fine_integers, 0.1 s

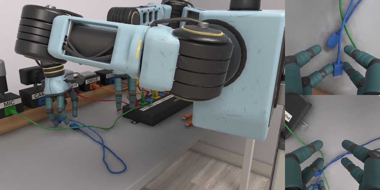R 342 25 109, 0 0 -100, -58 81 0, 31, tips 19 -24 131, 19 24 131, -19 24 131, -19 -24 131. L 536 71 36, -15 -5 -99, -30 95 0, 37, tips 18 27 131, 19 -27 131, -19 -5 127, -19 26 134. Base. Camera -56 621 369, 47 -82 -32, -87 -50 0
34212,2461,10937,9565,-29920,7,3137,1860,-2379,13089,1857,2377,13089,-1857,2405,13122,-1857,-2417,13116,53644,7068,3596,4588,-29538,335,3744,1849,2707,13075,1857,-2657,13127,-1857,-458,12668,-1857,2579,13388,0,0,0

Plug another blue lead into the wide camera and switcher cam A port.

34202,2454,10939,9593,-29911,-11,3118,1860,-2384,13086,1857,2386,13083,-1857,2438,13115,-1857,-2428,13110,53667,7026,6936,4589,-29527,355,3765,1849,2717,13073,1857,-2675,13124,-1857,857,11874,-1857,1144,13029,11,-2,1
